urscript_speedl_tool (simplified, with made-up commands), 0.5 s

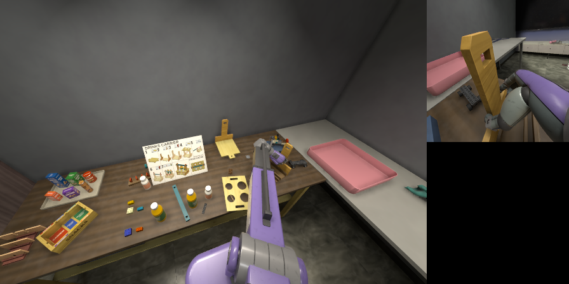R 497 776 672, 59 71 38, 54 0 -84, 31, tips 15 11 122, 15 77 123, 6 36 87, -8 31 79, -18 32 71. Base. Camera 897, 0 67 74, 100 0 0

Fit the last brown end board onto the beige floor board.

speedl(in_tool([0.000, 0.000, 0.000, 0.00, 0.00, 0.00]), a=5)
rq_move(224)
set_thumb([0.006, 0.077, -0.024])
set_index([0.010, -0.076, -0.024])
set_middle([0.000, -0.005, -0.012])
set_ring([0.000, -0.003, -0.009])
set_little([0.003, -0.003, -0.013])
set_base([0.000, 0.000, 0.000])
